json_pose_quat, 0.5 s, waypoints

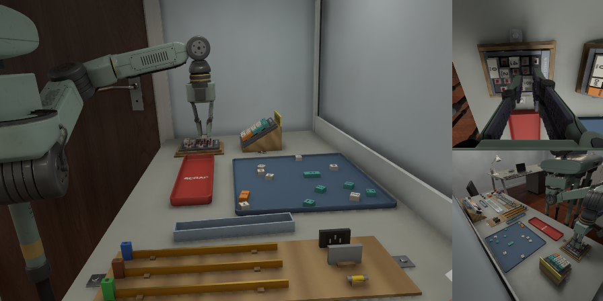R 551 400 66, 0 0 -100, 99 -10 0, 16. Base. Camera 561 -579 288, 5 96 -29, 100 -7 -6
{"arm": {"position": [0.551, 0.400, 0.066], "rotation": [0.000, 0.742, 0.671, 0.001], "gripper": 0.016}, "base": [0.000, 0.000, 0.000]}

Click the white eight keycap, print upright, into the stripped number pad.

{"arm": {"position": [0.547, 0.411, 0.063], "rotation": [-0.001, 0.730, 0.684, 0.003], "gripper": 0.000}}
